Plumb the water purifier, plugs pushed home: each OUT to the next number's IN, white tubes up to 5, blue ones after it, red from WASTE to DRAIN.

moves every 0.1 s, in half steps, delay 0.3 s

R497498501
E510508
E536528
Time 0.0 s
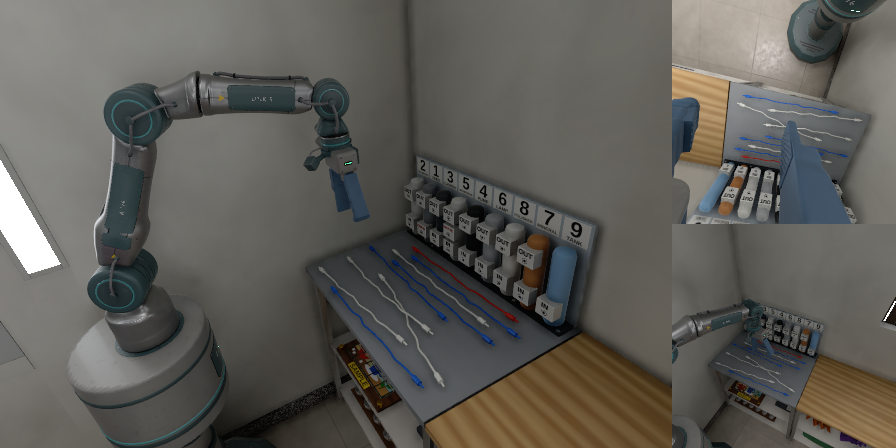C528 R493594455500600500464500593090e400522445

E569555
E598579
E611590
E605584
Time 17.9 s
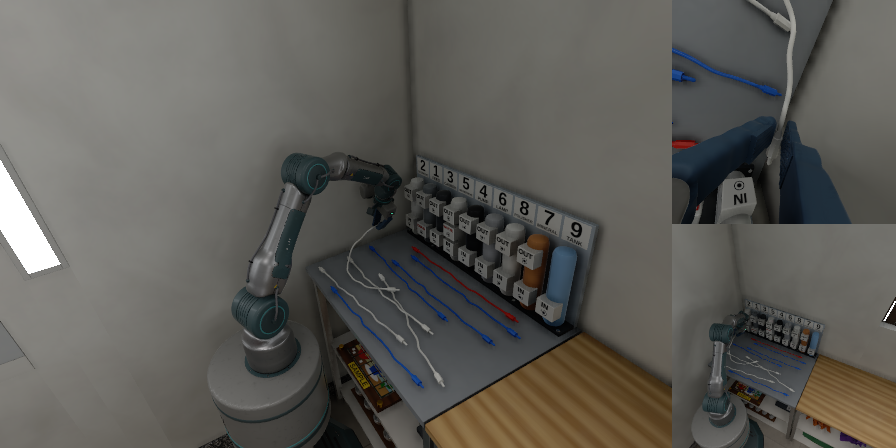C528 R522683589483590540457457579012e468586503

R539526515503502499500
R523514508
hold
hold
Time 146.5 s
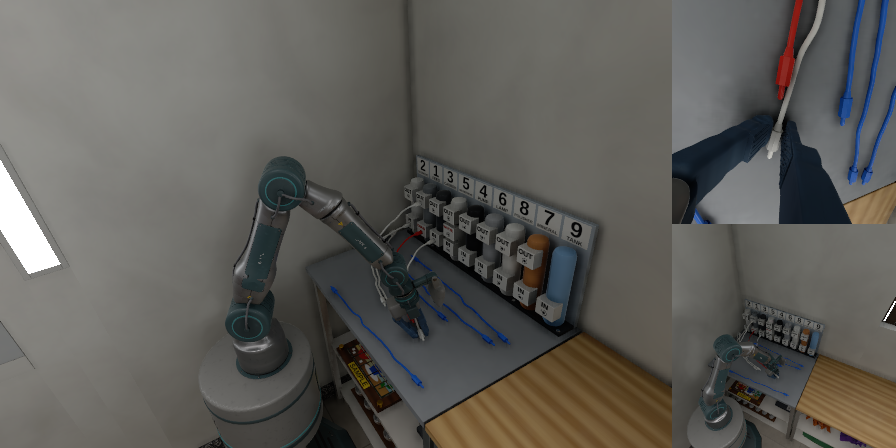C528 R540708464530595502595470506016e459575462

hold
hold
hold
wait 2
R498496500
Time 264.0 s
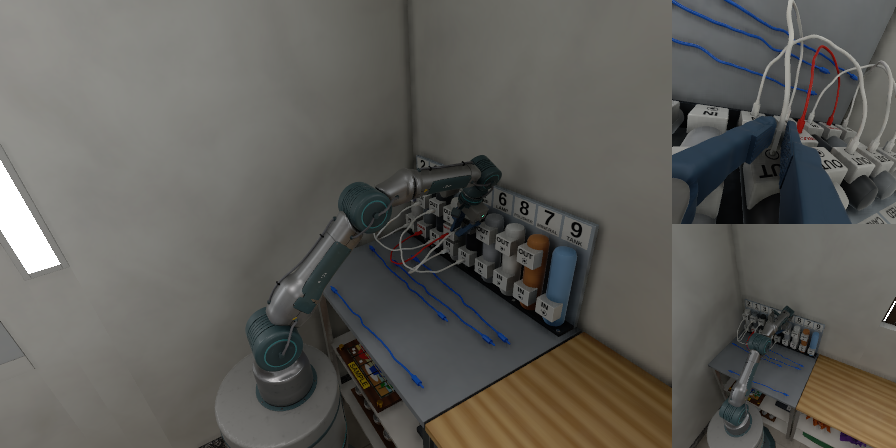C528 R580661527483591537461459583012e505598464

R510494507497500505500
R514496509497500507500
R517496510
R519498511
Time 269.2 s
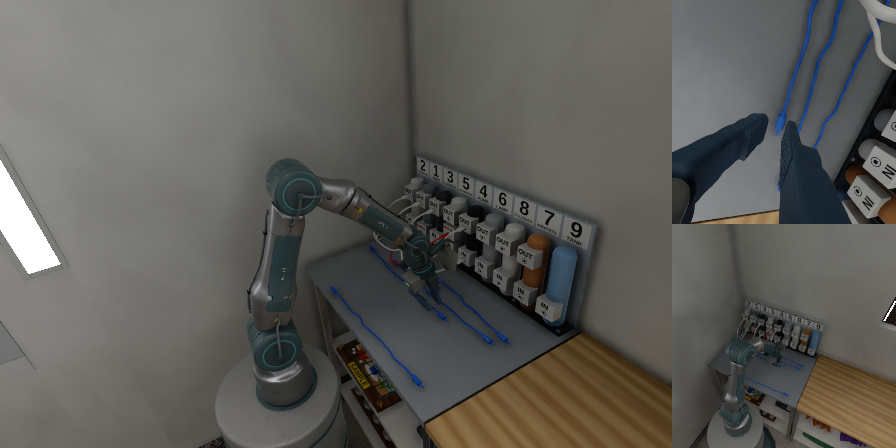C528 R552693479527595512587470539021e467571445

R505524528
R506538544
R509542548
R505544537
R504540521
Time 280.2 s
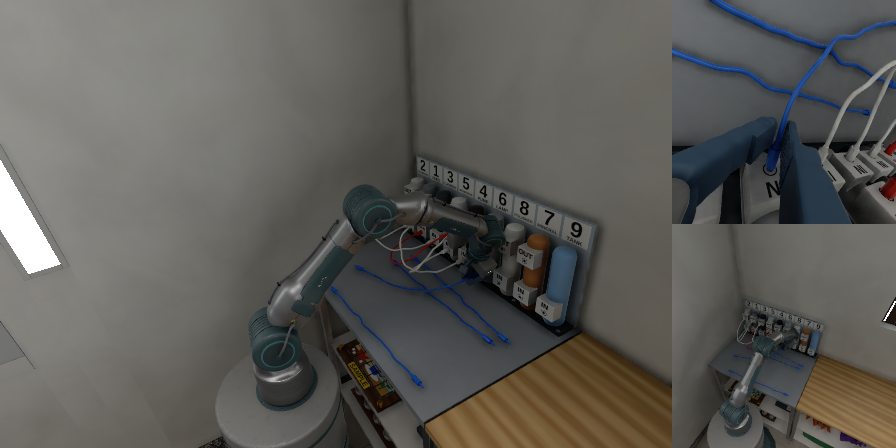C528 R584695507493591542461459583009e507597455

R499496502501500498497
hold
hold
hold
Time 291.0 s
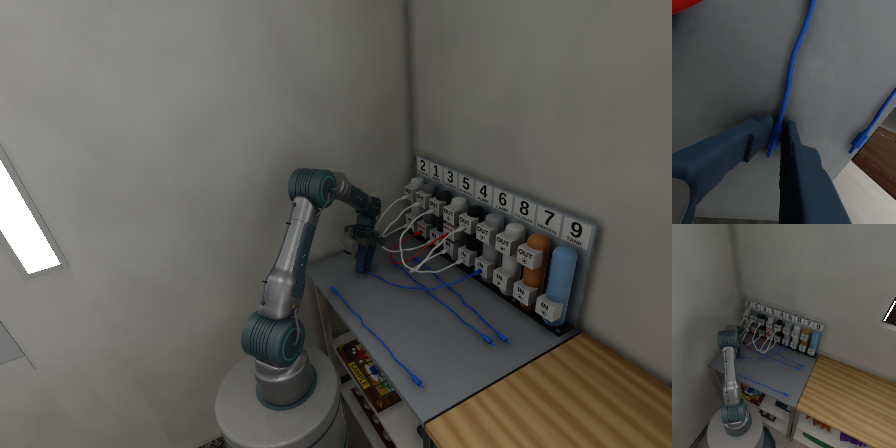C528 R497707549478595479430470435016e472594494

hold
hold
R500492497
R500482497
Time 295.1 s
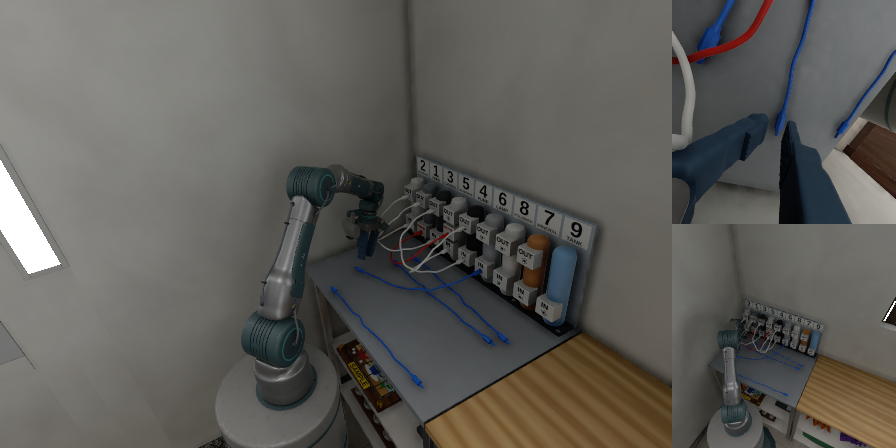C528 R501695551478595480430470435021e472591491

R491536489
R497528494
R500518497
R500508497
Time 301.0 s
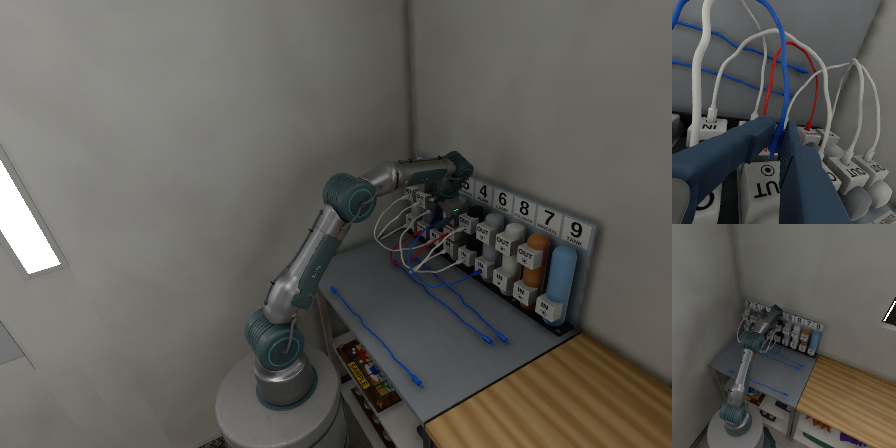C528 R566661542483591537462459583012e496593469

R514494507498500504500
R514496507
R509498504
R507496503
R512496503
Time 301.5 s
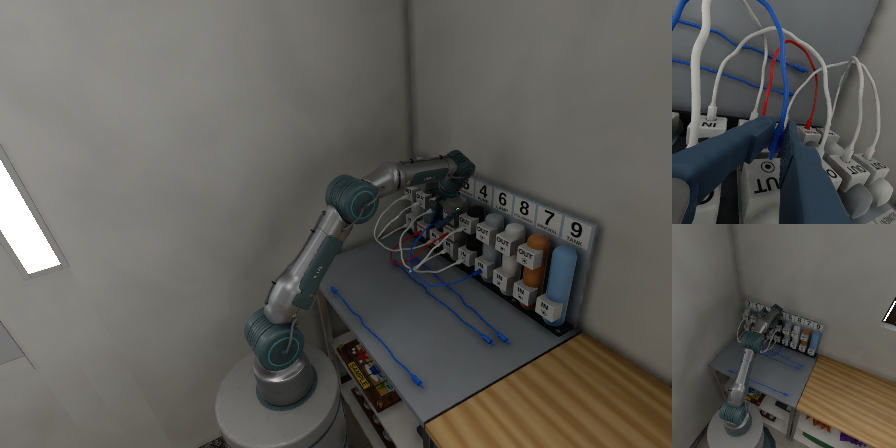C528 R567660543482591536462459583012e499595471

R512498503
R512498503
hold
hold
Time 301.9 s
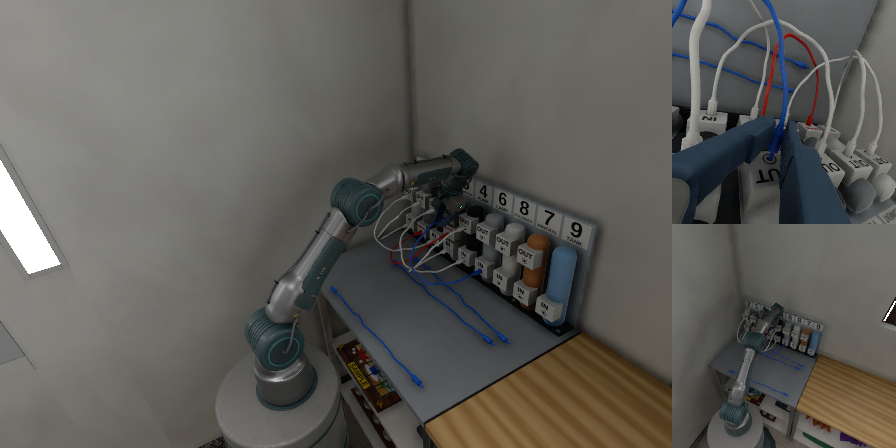C528 R570660545481591536462459583012e501598472

hold
hold
hold
hold
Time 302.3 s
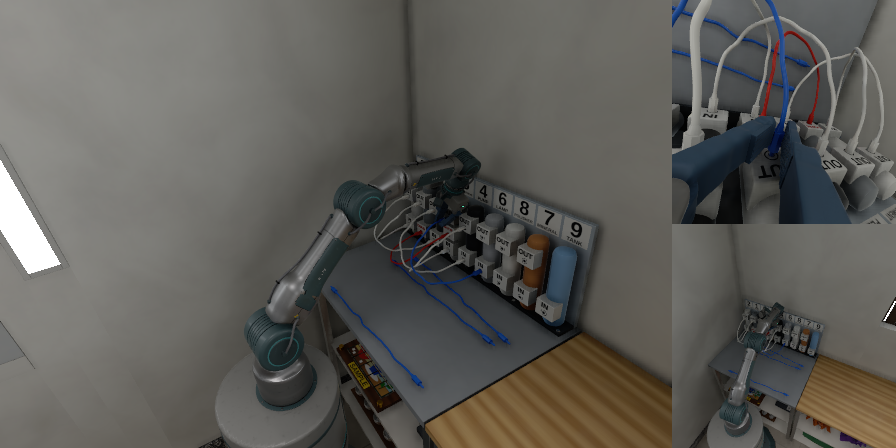C528 R571660545481591536463459583012e503600473

hold
R503498499500500500494
R501498498500500500494
R503498499500500500494
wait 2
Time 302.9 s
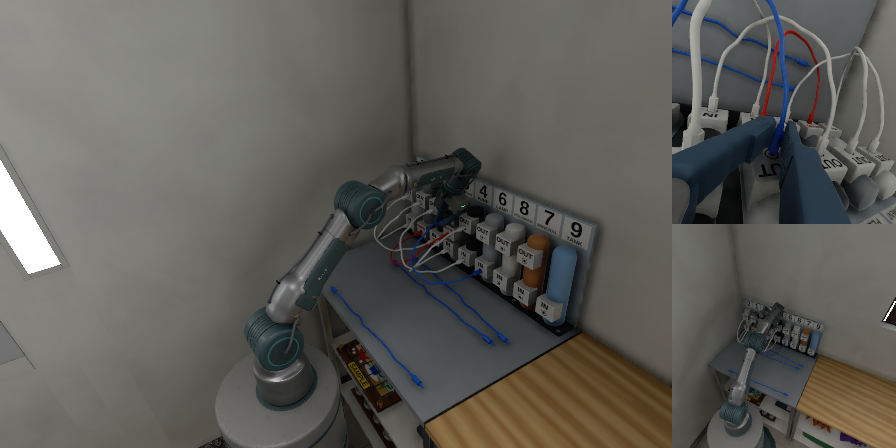C528 R571660545481591536463459583012e503600473

hold
R504498502501502498500
R509498504502502496500
R515498507
R520498509
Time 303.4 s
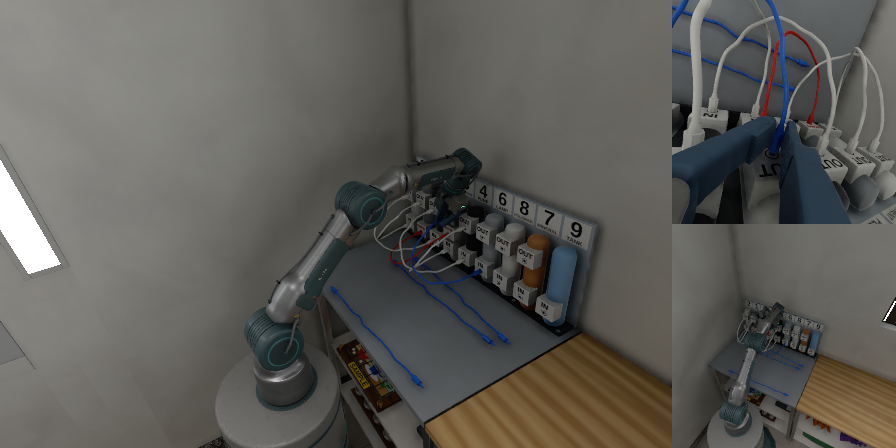C528 R571660545480591536463459583012e503601473

R522498510
hold
hold
hold
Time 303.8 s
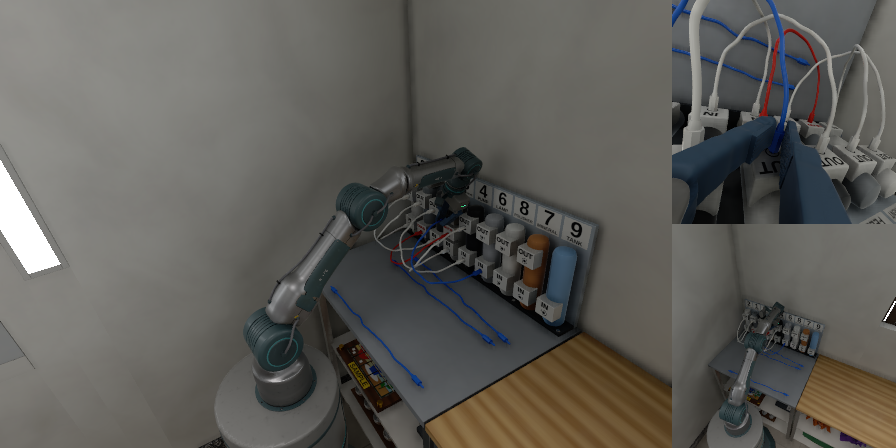C528 R572660546481591535463460584011e504602474

hold
R513498506
R513498506
R513498506
hold
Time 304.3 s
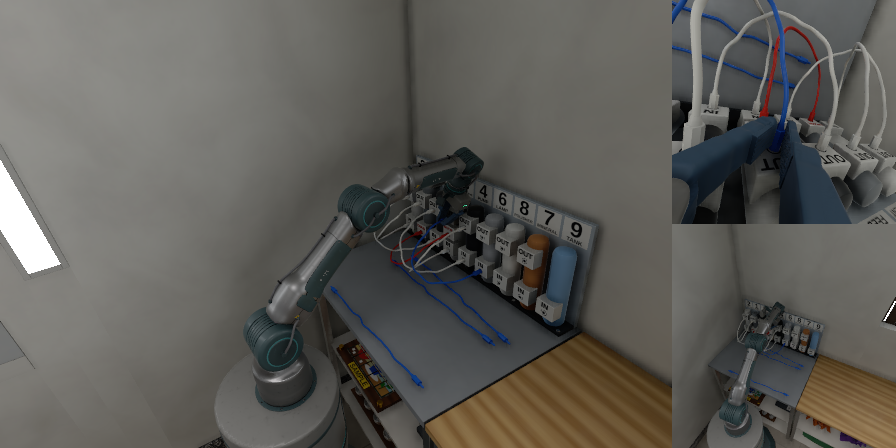C528 R573660546481591536463460584011e505604474

hold
R504498502
R496498498
R495498497
hold
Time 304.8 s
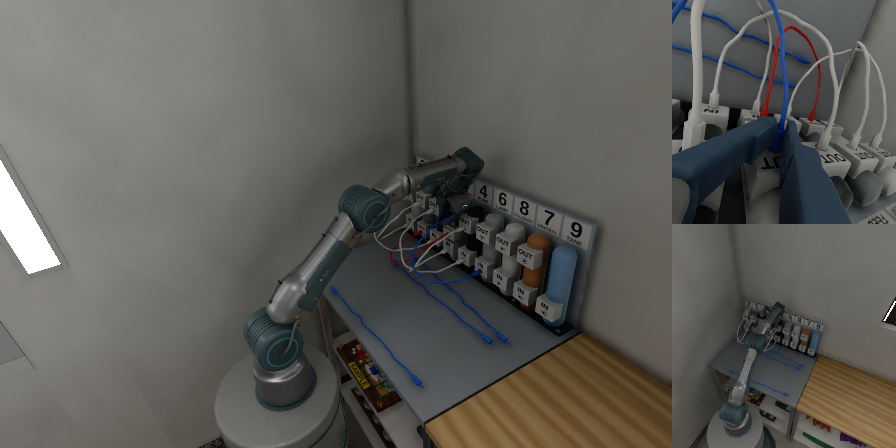C528 R573660546480591536463460584011e506604475

R495498497501502498500
hold
hold
hold
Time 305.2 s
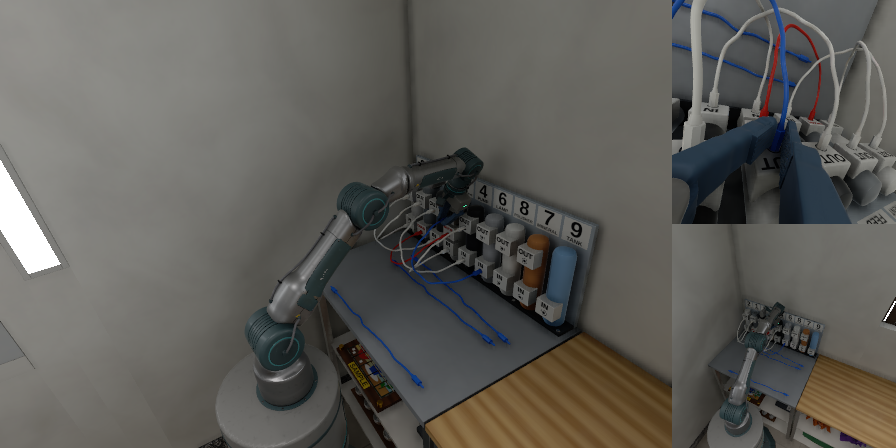C528 R573660546482591536463459583011e504602474

hold
hold
R496498498500500500510
hold
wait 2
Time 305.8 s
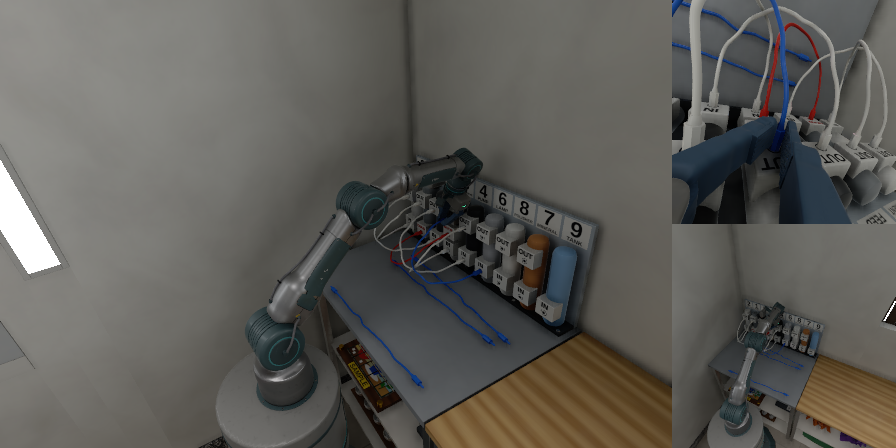C528 R573660546482591537463459583011e503601473

R498492495
R497484492
R491470485
R484460477
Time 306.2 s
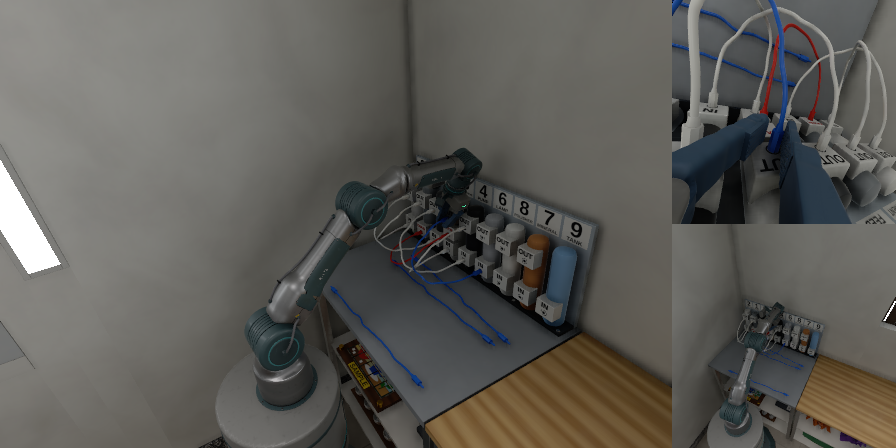C528 R573660546482591537463459583021e503601473

R475456462500506500500
R473460448500512500500
R479472428498528499500
R491486410496544498500
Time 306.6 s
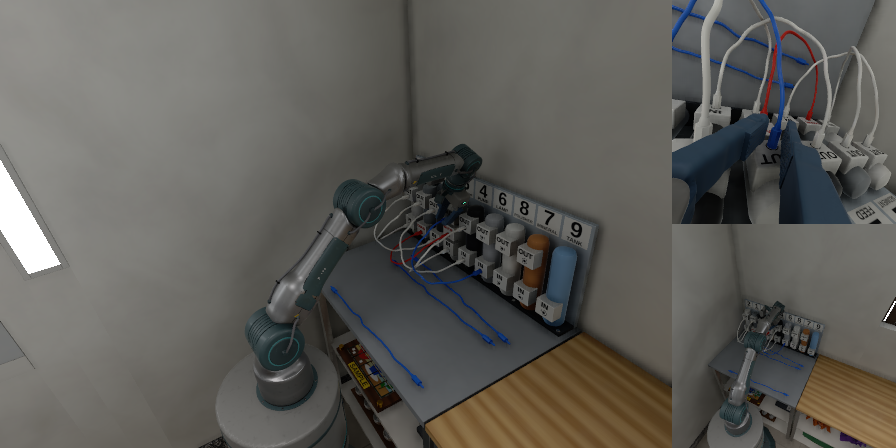C528 R571656543482591537463459583021e501598471

R504496396494556498500
R512502388494562499500
R514506385494566499500
R515510384494566500500
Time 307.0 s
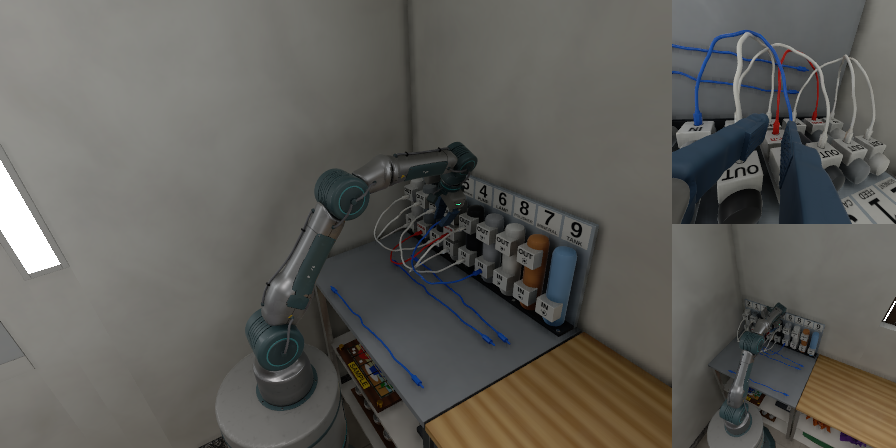C528 R568650529490592539480460589021e490585461

R513518388494564501500
R513532392494562501500
R511552398494560502500
R510568403494556501500
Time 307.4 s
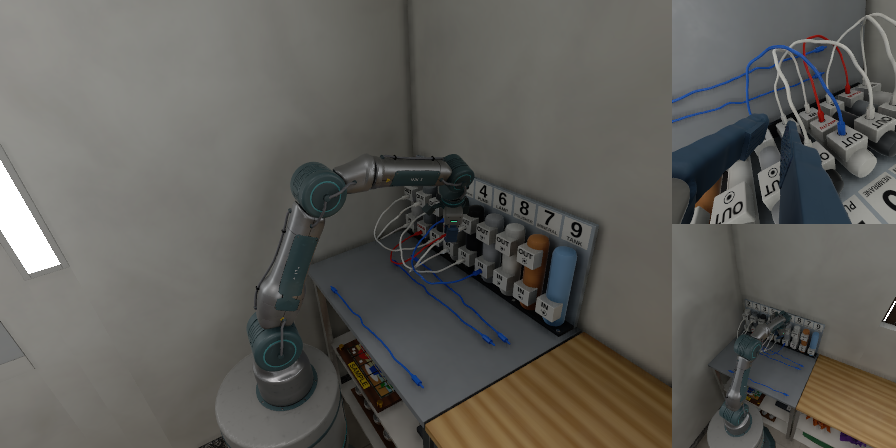C528 R570652506508593536523463590021e479576449

R508580406494554502500
R509582406494554502500
R508584405494548503500
R507584407496542502500
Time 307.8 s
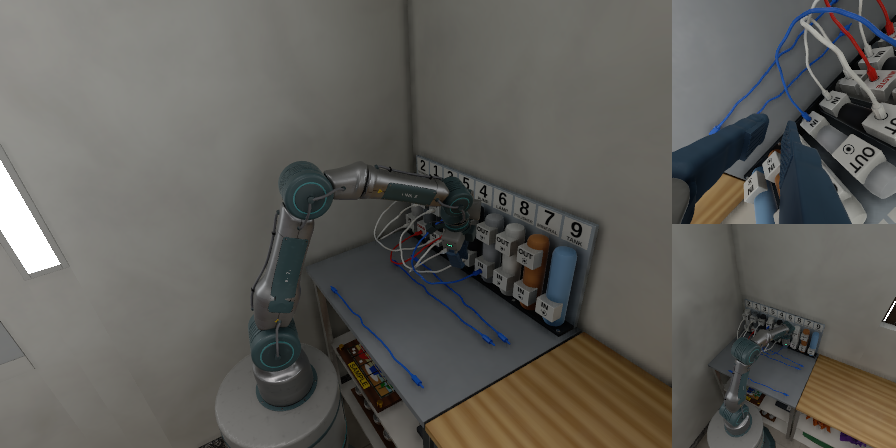C528 R573663484521594527559466573021e473573443

R506580411496530502500
R506572420497518501500
R504554441497508501500
R501534462
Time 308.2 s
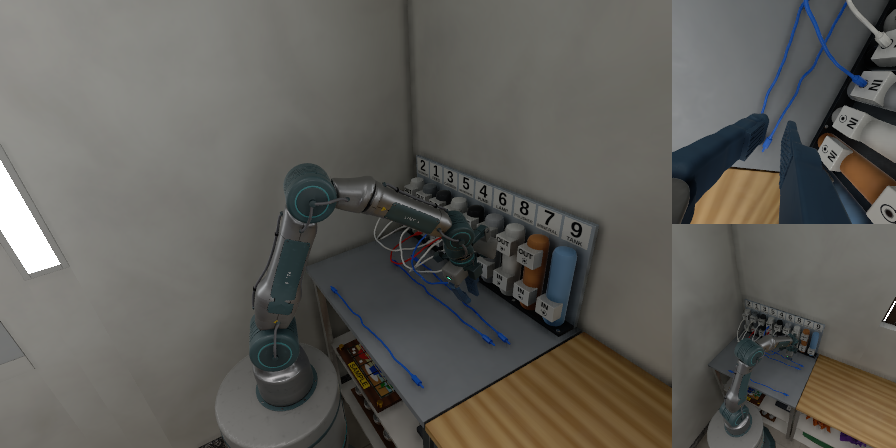C528 R575680464526595517582469548021e477574440

R499514484498502499500
R498504495
hold
hold
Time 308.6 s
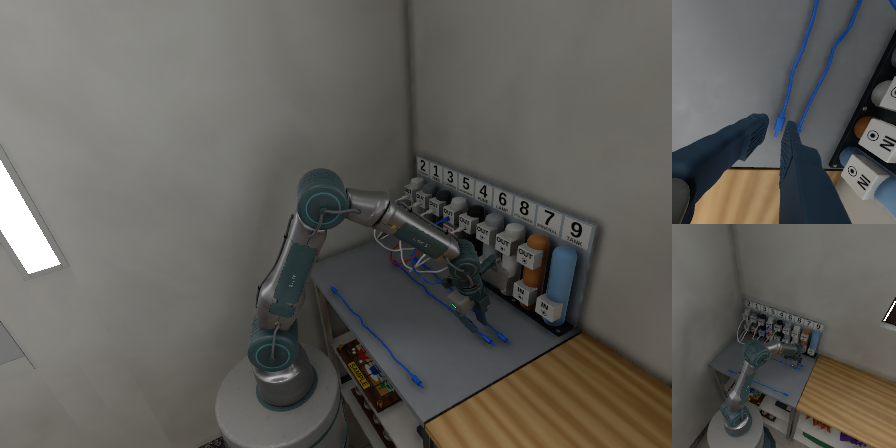C528 R577693451527595514586470541021e483576437

hold
hold
R496496503
hold
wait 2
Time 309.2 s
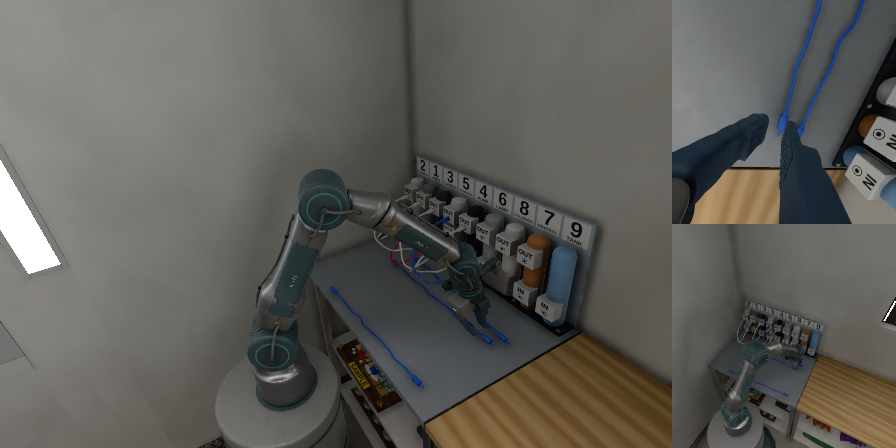C528 R577693451527595513586470541021e483577437

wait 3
R505512513
R511528528
R517542539
R516546541
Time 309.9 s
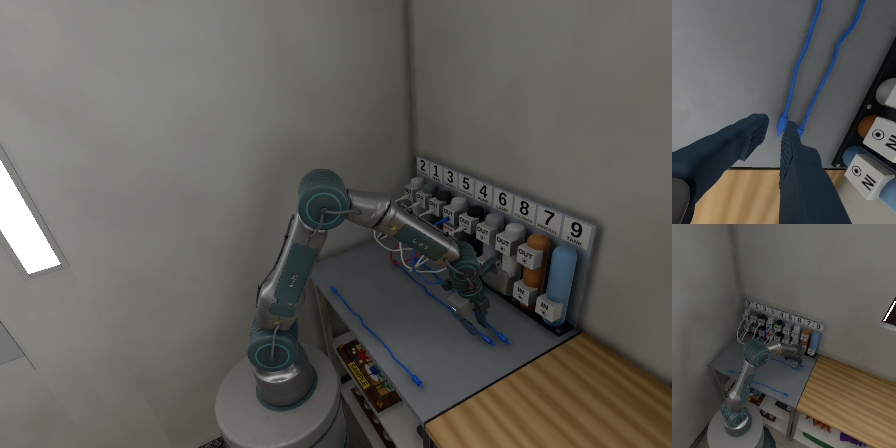C528 R577693451527595513586470541021e483576437

R509546528
R503538512
R501524498
R502510492
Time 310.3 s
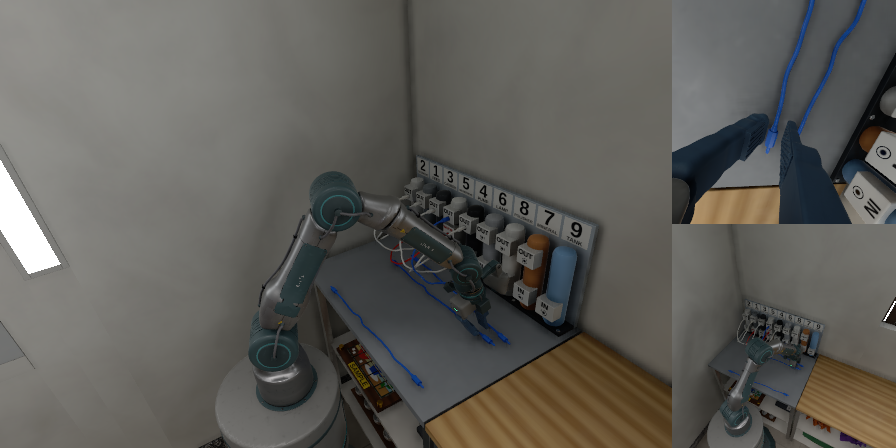C528 R580701458527595513586470541021e490581440

R505504485
R509504477
R509504482500498500496
hold
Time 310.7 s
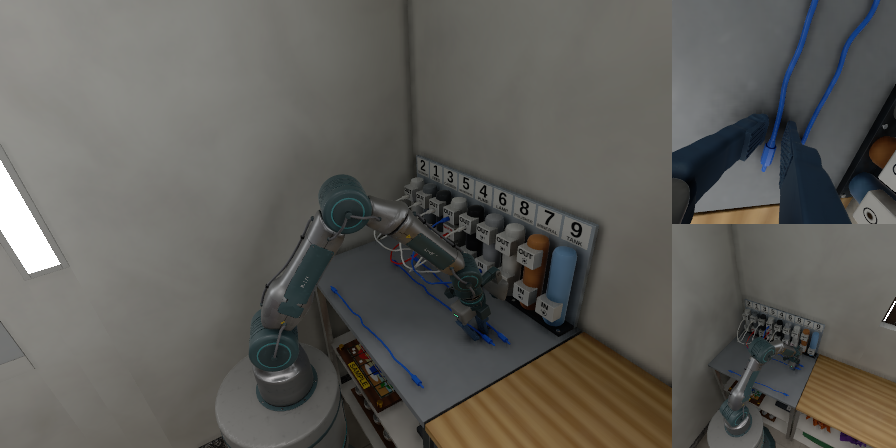C528 R581707459527595513586470541021e494583441

hold
hold
hold
R501502498
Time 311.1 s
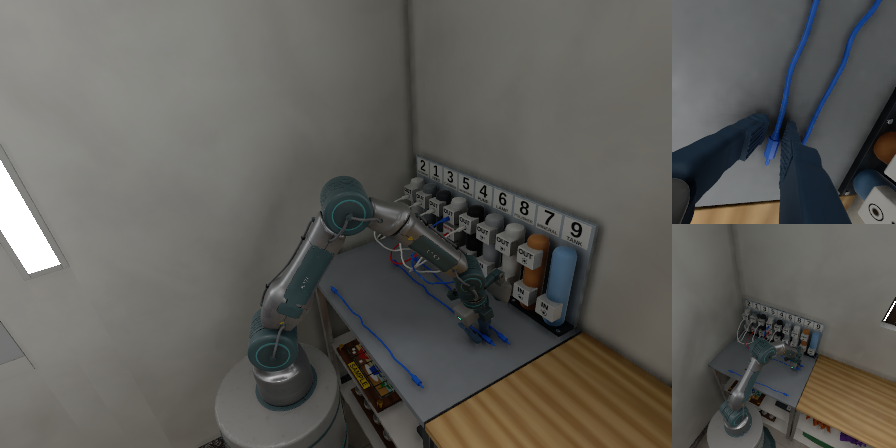C528 R582707456526596513586471541018e495584440

R501506498501500498494
hold
hold
hold
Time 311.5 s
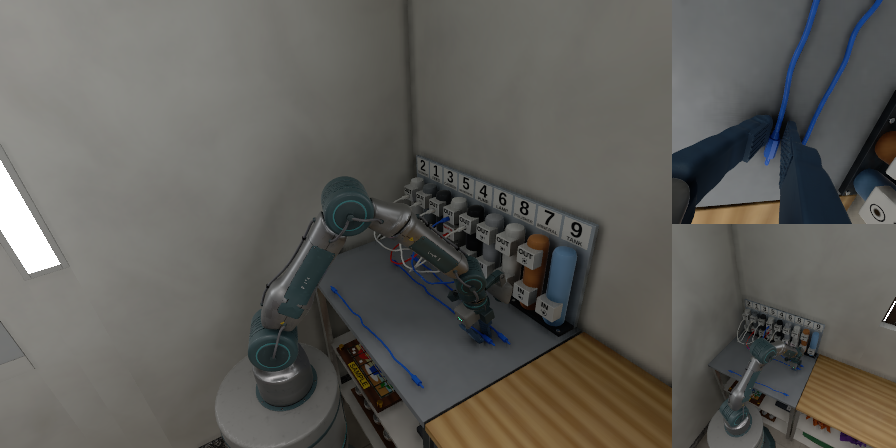C528 R582708456527596513586470541013e495584440

R500498500500500500497
R498486499
R482466500500502500500
R457446502500508500500
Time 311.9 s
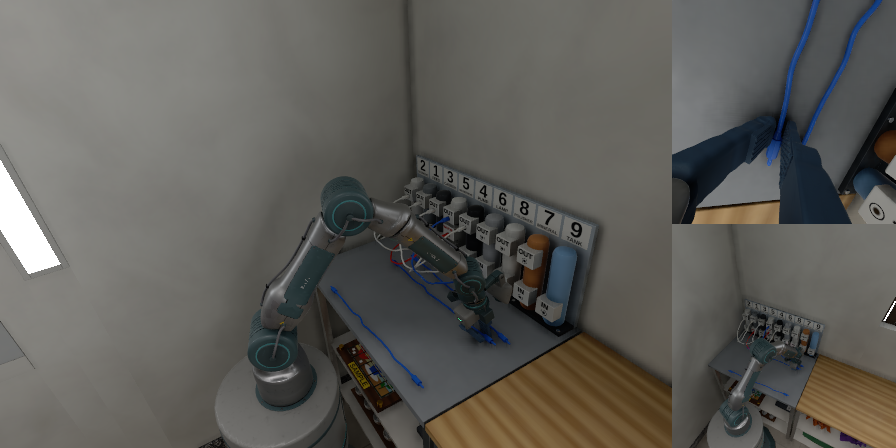C528 R582708456527595513586470541012e495584440

R421438507500516500500
R395440510500522500500
R374442511500526500500
R369440510500528500500
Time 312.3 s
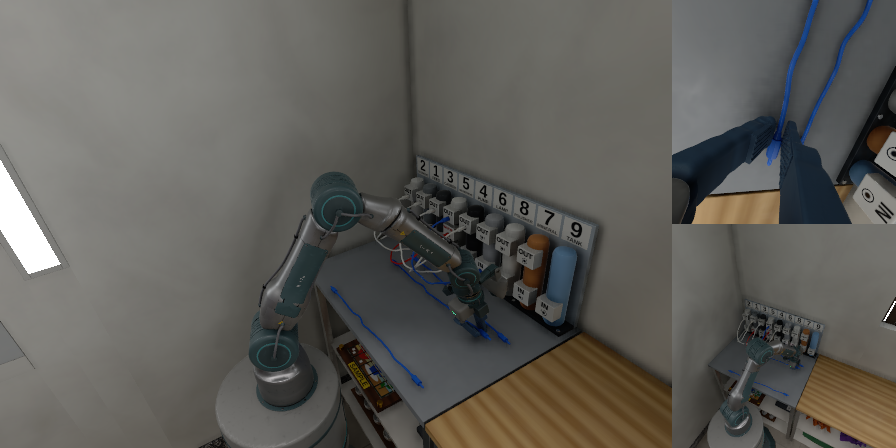C528 R577701456528595512588470537012e489580440

R372434507499526502500
R382424504500522502500
R396406498500516502500
R409390489500510502500
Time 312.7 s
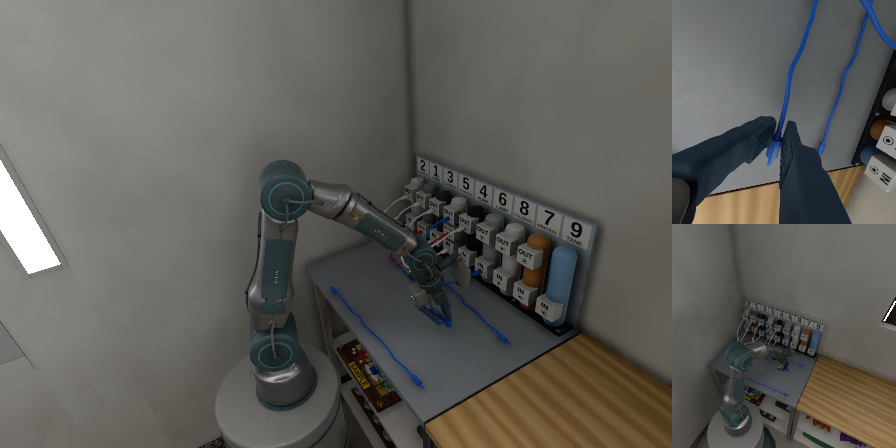C528 R551689458530595507593469520012e463569439

R419382485500508502500
R423378485500506502500
R423376486500504504500
R423376485500504504500
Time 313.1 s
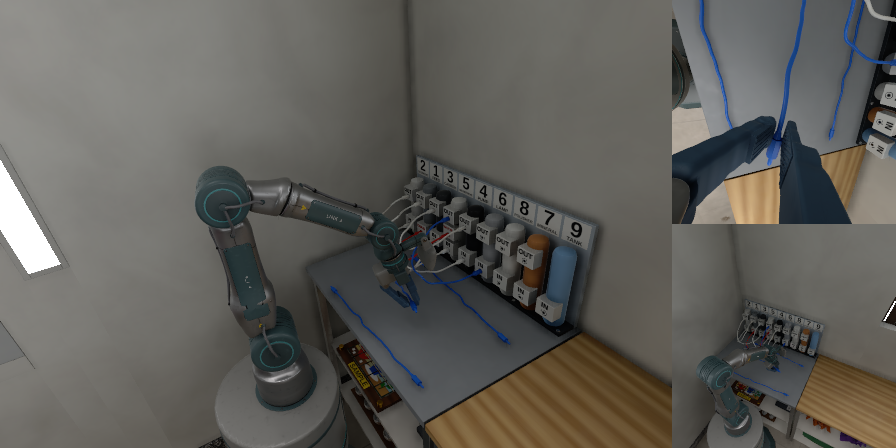C528 R530669457531595504594469510012e433566432

R425376485500504502500
R433384489
R462416501500488502500
R501452514500470502500
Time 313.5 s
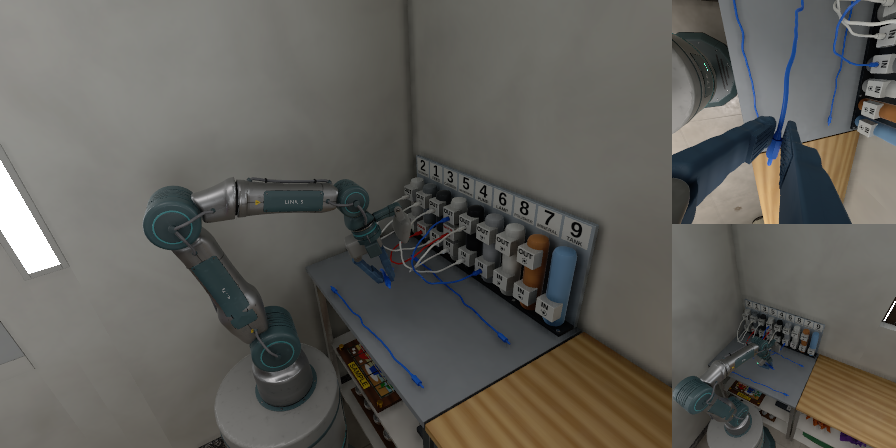C528 R514644454530595502595469506012e409571424

R547496531500450502500
R576526543500436502500
R592542550500430500500
R592546549501428498500
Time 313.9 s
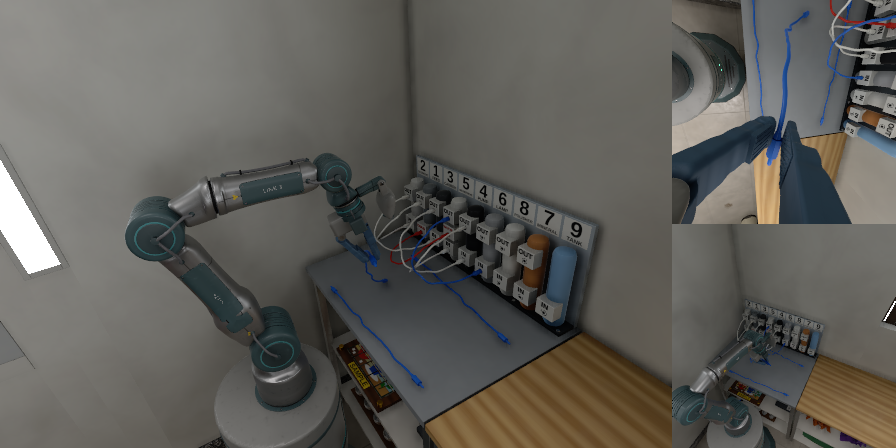C528 R509629455530595507593469519012e401574421

R590548548501430498500
R589550548501432498500
R589562549501436499500
R588576548502442499500
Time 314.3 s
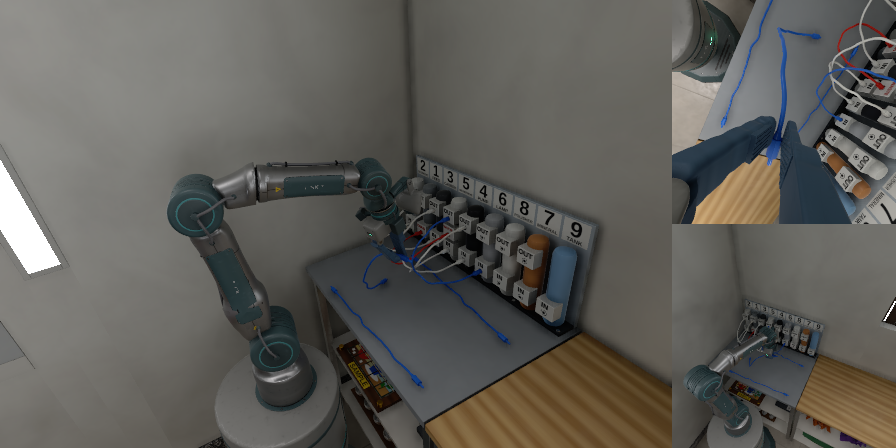C528 R528638465522596519572470563012e420568429

R588588547502450499500
R587596547502454499500
R586598547502454499500
R585598542503454497500
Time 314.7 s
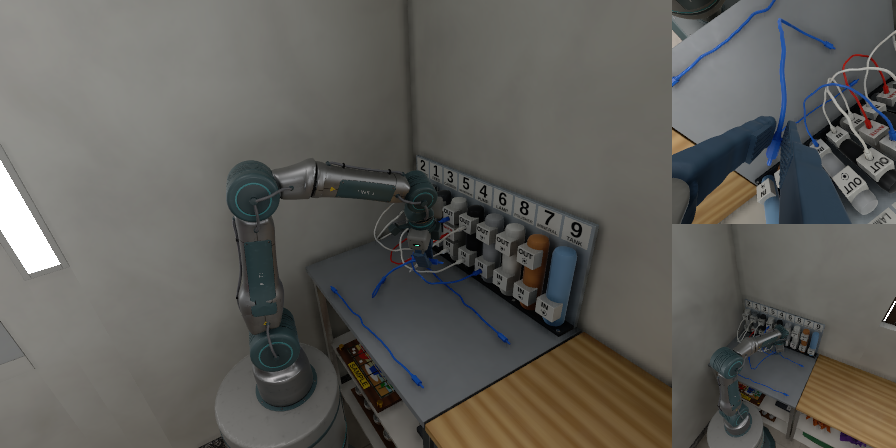C528 R547653475511596527538471588012e448566436

R582592533505452495500
R579584520510448495500
R576574507514444496500
R570564498516446495500
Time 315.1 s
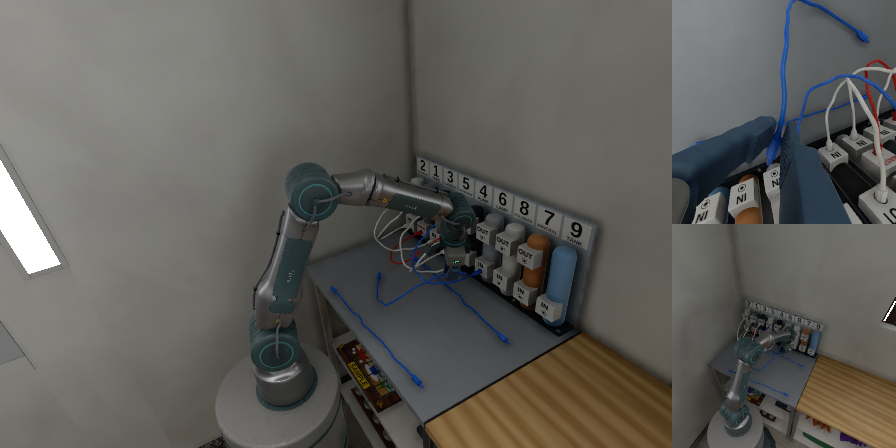C528 R566673484502595530507469595012e477574443

R559552499513458496500
R547538503509472497500
R531524509
R518512508
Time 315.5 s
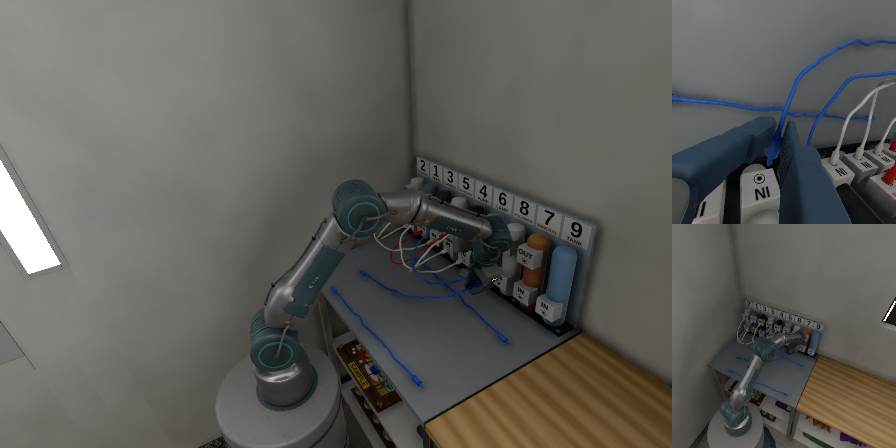C528 R581689485490592538470461587012e501589446

R507502505
hold
hold
hold
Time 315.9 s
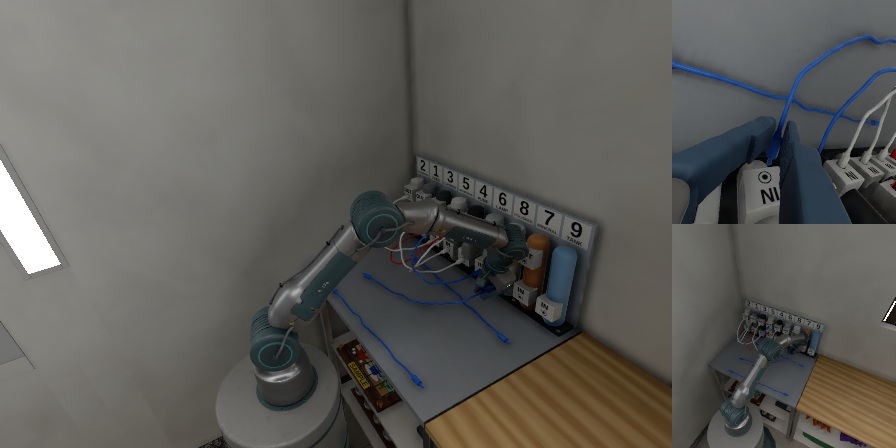C528 R588694487488591539462459583012e510597446

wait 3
R510498507500498500500
R520498513
R520498513
R512496507
R509496504
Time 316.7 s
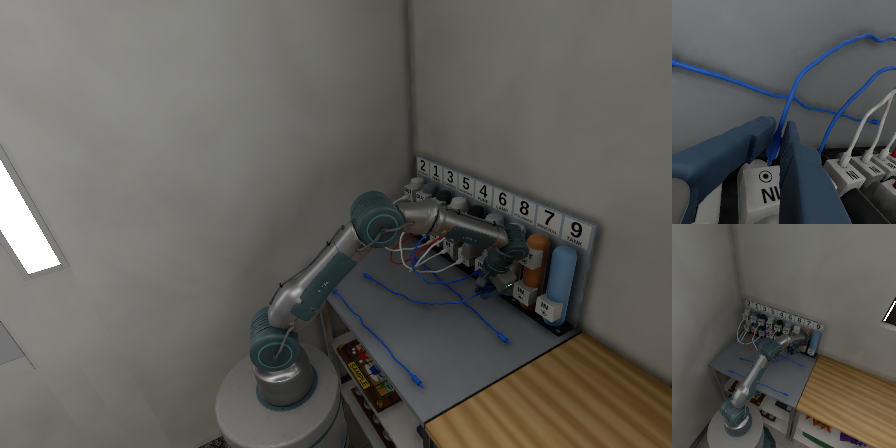C528 R589694487488591539462459583012e511598447

R508496506
R510496507
R510496507
hold
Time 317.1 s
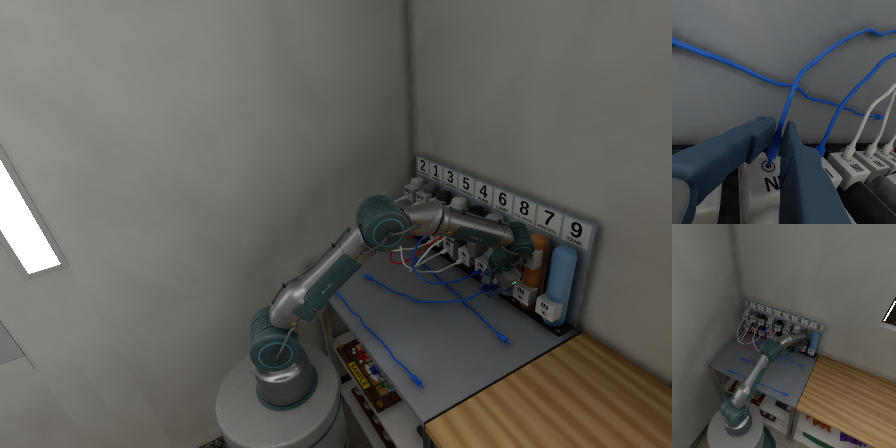C528 R593694489488591539462459583012e514601448

hold
hold
hold
hold
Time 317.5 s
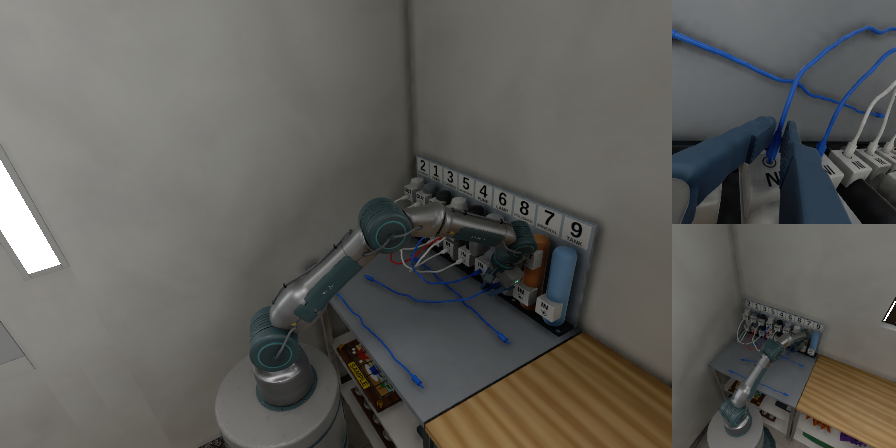C528 R594693490487591539462459583012e515603448

hold
R504496502
hold
hold
hold
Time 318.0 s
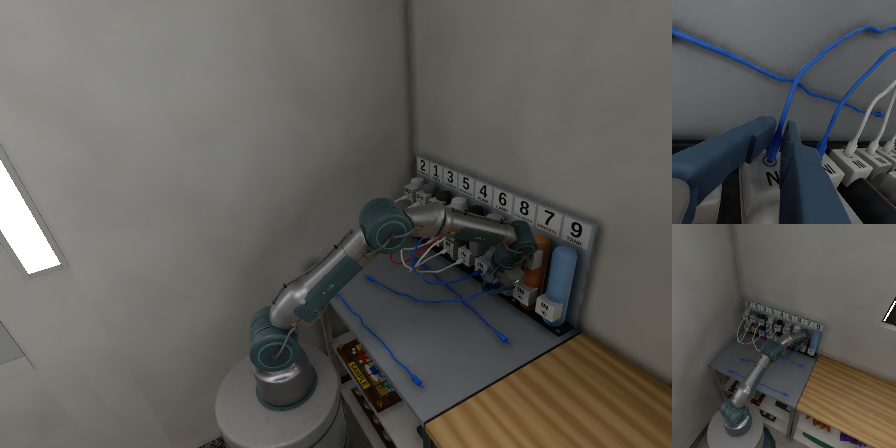C528 R594693490487591539462459583012e515603448

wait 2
R502496501501500498507
R500496500
R498496499
R496496498
R489500500501502498500
R483502499502502495500
R479504497503502493500
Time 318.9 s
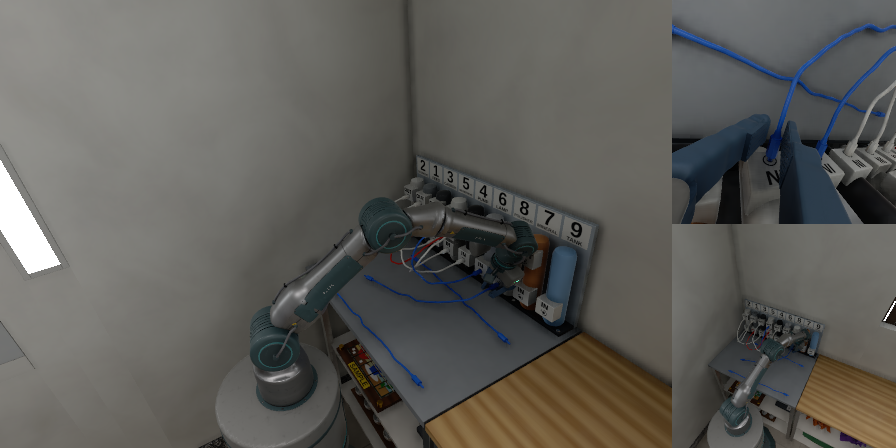C528 R595694490488591540461459583019e515603448

R482504496503502493500
R489504495
R499502493
R505500498
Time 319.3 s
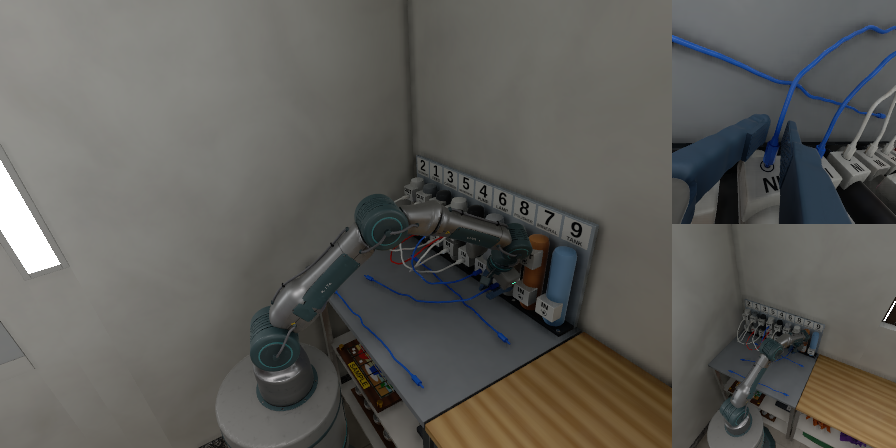C528 R592694490491591541461459582019e512600447

R507498503
R505498504
hold
hold
